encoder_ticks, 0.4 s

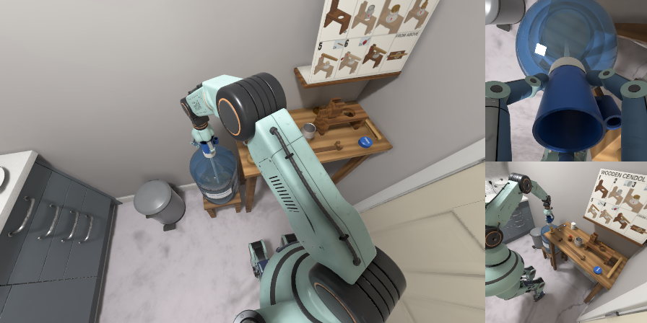R joints -25 50 71 -5 50 125, 539 264 18, 0 0 -100, -12 -99 0, 52, tips 0 -32 145, 32 17 146, -29 17 145. Torso joints 253. Base. Camera 39 196 685, 50 -10 -86, -20 -98 0
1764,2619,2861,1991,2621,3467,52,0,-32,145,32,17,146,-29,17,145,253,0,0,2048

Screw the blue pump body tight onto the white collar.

1764,2620,2860,1991,2620,3472,68,0,-41,146,38,22,146,-36,21,146,253,0,0,2048
